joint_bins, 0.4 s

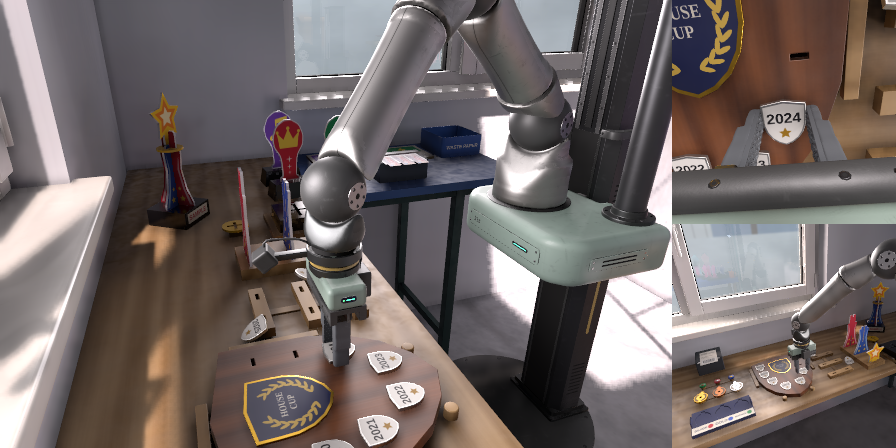R joints -24 46 6 89 -6 45 32, 555 269 33, 0 0 -100, -1 -100 0, 39. Torso joints 437. Camera 717 773 444, -28 -87 -40, -95 31 -1

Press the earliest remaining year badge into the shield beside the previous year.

128 128 128 128 128 128 128 122 128
